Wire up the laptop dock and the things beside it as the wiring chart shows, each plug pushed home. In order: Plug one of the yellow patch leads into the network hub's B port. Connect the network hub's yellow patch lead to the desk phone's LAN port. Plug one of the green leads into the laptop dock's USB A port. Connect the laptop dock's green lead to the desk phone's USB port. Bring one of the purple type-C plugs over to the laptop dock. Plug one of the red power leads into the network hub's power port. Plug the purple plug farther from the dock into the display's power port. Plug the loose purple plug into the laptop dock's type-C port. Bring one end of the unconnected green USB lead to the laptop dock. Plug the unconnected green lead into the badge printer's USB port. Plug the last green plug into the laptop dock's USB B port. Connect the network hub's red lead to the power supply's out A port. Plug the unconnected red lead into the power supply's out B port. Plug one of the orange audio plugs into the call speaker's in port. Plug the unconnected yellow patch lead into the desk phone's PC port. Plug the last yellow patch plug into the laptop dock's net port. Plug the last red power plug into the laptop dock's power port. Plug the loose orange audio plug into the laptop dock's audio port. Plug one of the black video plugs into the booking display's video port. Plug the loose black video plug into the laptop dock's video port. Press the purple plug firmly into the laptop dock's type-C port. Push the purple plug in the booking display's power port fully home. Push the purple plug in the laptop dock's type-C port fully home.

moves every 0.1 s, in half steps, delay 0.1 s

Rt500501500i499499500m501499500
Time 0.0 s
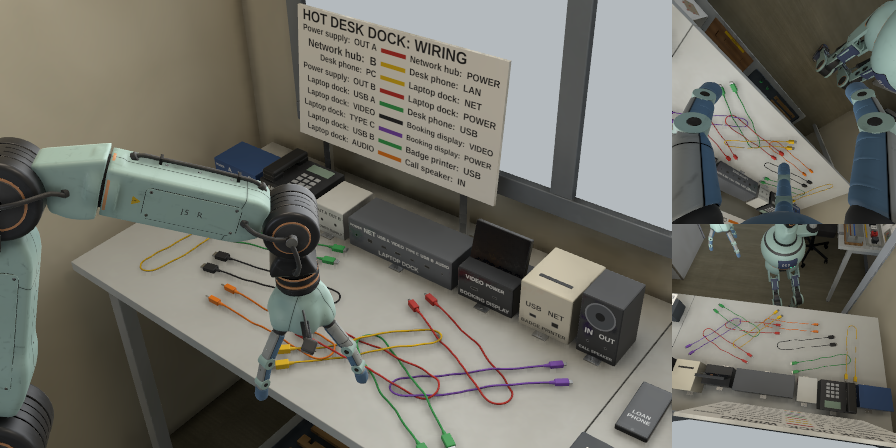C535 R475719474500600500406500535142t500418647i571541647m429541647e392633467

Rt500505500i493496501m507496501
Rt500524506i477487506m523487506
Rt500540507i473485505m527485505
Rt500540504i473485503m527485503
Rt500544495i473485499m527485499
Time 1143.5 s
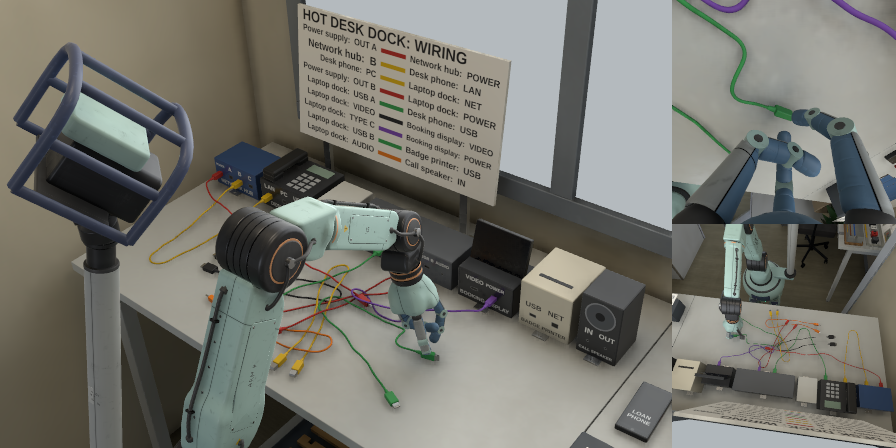C535 R523782549519598490586479453028t500528602i516509646m484510646e461682495

R492504507
R496508505
R500512500
R502512499
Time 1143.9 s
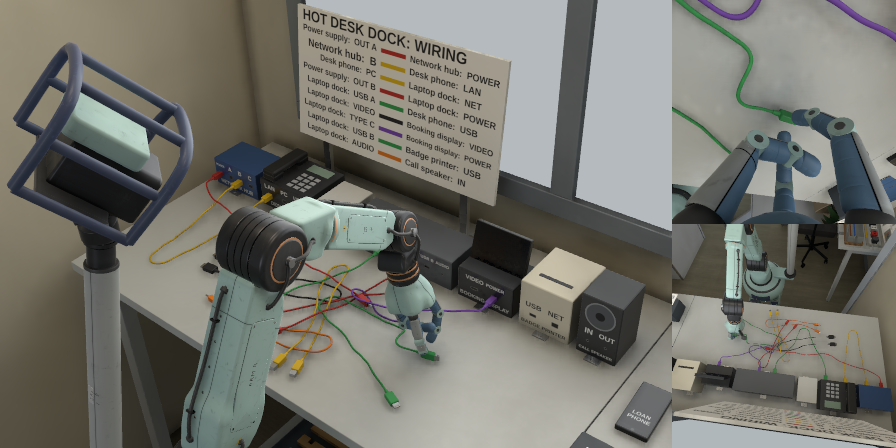C535 R522784550519598490586479453028t500528602i516509646m484510646e461683496

R500512500
R500510500
R500510500
R500510500
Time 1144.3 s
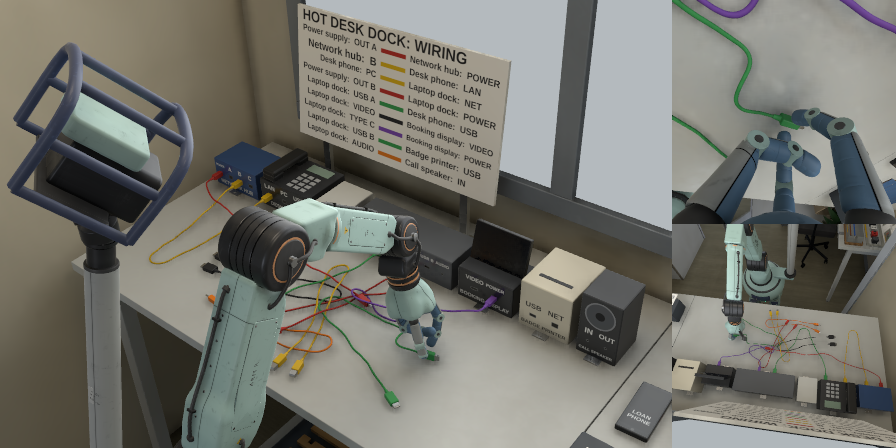C535 R522786550519598490586479453028t500528602i516509646m484510646e462683497

R500508500
R500506500
hold
hold
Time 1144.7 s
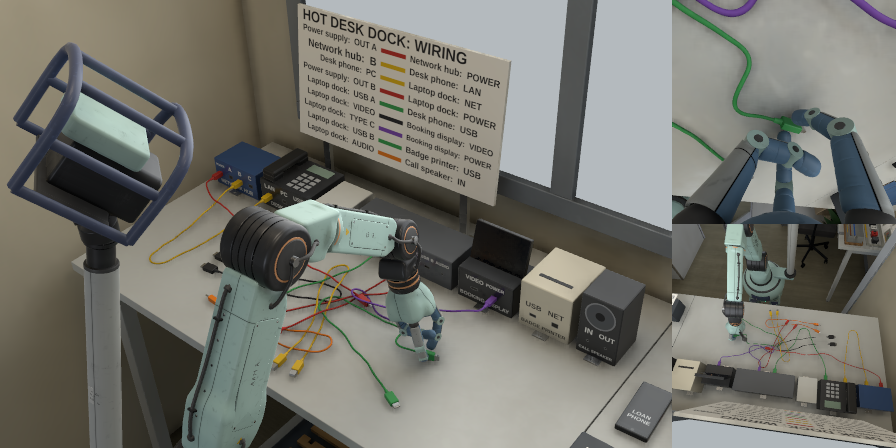C535 R522788549519598490586479453028t500528602i516509646m484510646e462684497

hold
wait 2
R500502500
hold
R500502500
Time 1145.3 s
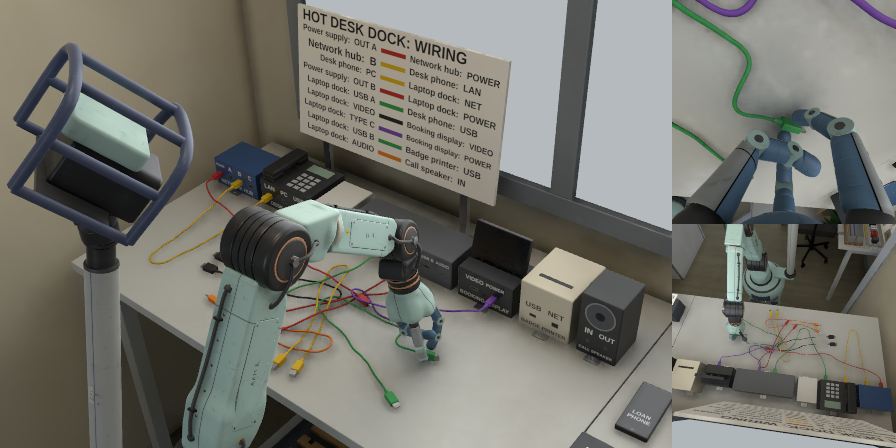C535 R522788549519598490586479453028t500528602i516509646m484510646e462684497

hold
hold
Ri492496500m508495500
hold
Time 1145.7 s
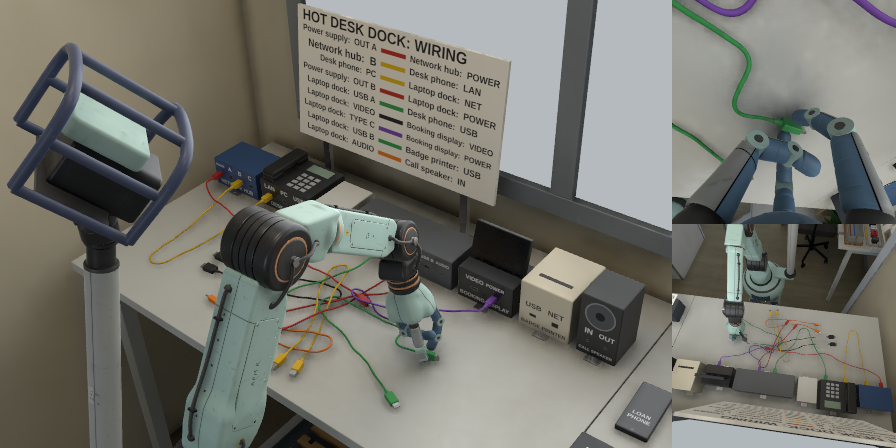C535 R522788549519598490586479453028t500528602i516509646m484510646e463684498

Rm506496500
Ri495497500m504498500
Ri493496499m507497498
Ri490495497m509496496
